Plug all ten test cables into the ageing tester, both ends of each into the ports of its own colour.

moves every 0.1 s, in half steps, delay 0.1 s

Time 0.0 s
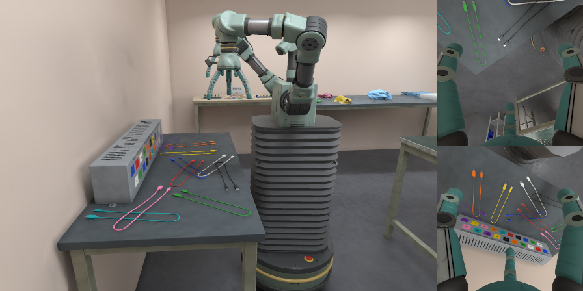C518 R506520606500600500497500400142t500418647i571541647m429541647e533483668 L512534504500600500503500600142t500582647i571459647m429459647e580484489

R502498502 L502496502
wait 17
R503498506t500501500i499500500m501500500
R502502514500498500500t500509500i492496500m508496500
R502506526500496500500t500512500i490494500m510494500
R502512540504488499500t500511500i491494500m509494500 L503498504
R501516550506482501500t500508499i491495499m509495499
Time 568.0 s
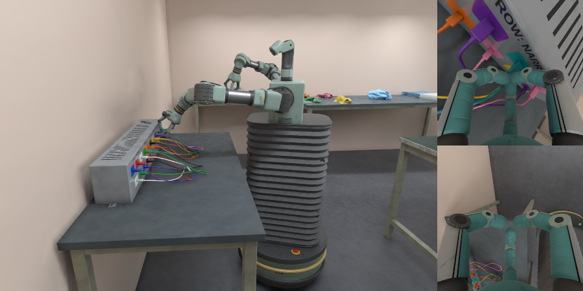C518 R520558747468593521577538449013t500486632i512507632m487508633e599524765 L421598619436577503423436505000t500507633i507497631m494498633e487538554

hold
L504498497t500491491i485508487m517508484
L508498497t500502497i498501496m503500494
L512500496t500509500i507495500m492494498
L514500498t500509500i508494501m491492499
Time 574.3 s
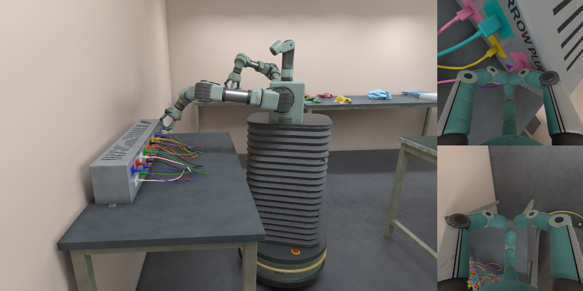C518 R520558747468592521577538449013t500486632i512507632m487508633e599524765 L421599637442581497419441495000t500503633i507495634m494495634e485539576

L508500497t500514501i508496499m492496499
L512498496t500513501i509494500m491495500
L516496498t500508501i507495501
L518488498i503498501m496498501
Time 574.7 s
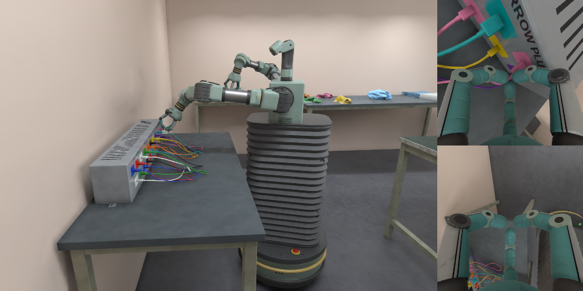C518 R520558747468593521577538449013t500486632i512507632m487508633e599524765 L421599637441581497419441495012t500515633i512493632m488493632e485539575

L520480499m499500500
L526468500
L535456501
L553442501
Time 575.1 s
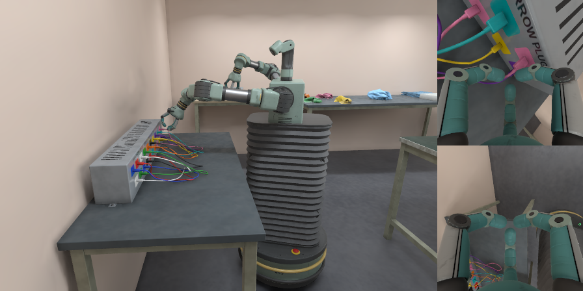C518 R520558747468593521577538449013t500486632i512507632m487508633e599524765 L425596637441581497419441495019t500517633i515491633m485492633e486535574

L569434503
L587428502
L595426503t500504500i503498500m497498500
L602428504t500513501i511494500m490494500
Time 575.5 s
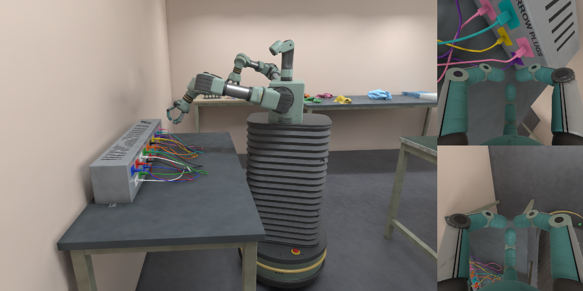C518 R520558747468593521577538449013t500486632i512507632m487508633e599524765 L437585638441581497420441495019t500518633i515491633m485492633e488525571

L604430504t500516504i517490507m483490507
L604432504t500515506m485491507
L602434504
L591438503
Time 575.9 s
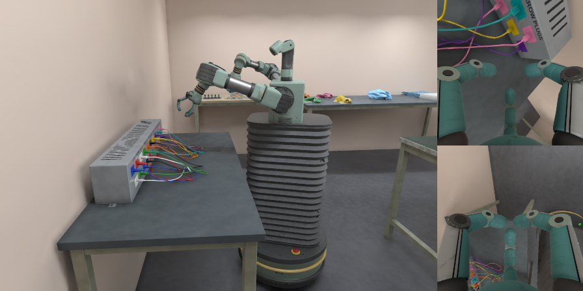C518 R520558747468593521577538449013t500486632i512507632m487508633e599524765 L454573639441580497420441495054t500534638i531482639m469483639e492514571

L581446503
L565456501
L553464501i501500500
L532478500
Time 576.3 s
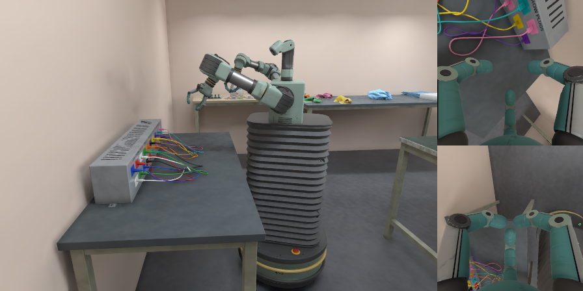C518 R520558747468593521577538449013t500486632i512507632m487508633e599524765 L467565640441580497420441495059t500536639i532481640m467481639e495508572

Lt500501500
hold
hold
hold
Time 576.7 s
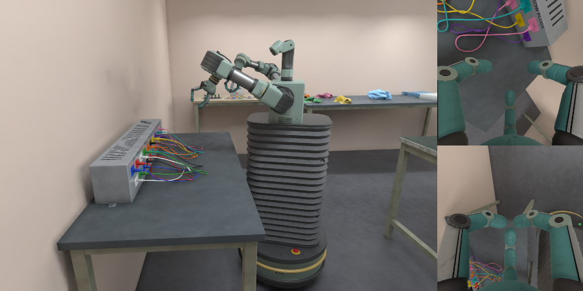C518 R520558747468593521577538449013t500486632i512507632m487508633e599524765 L471563640441581497419441495059t500537639i533481640m467481639e496505572

hold
hold
hold
hold
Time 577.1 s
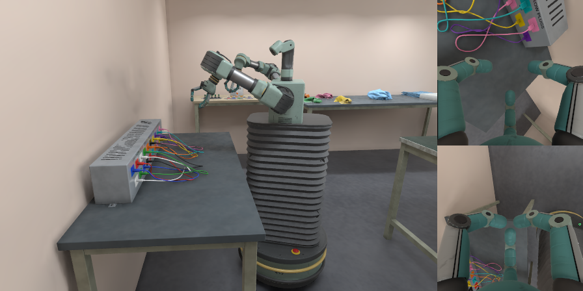C518 R520558747468593521577538449013t500486632i512507632m487508633e599524765 L471563640441581497419441495060t500537639i533481640m467481639e496505573

hold
hold
hold
hold
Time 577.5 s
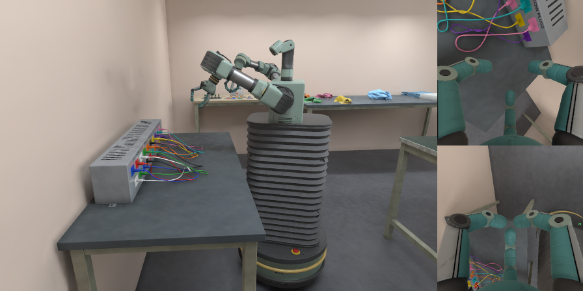C518 R520558747468593521577538449013t500486632i512507632m487508633e599524765 L471563640441581497419441495060t500537639i533481640m467481639e496505573

done
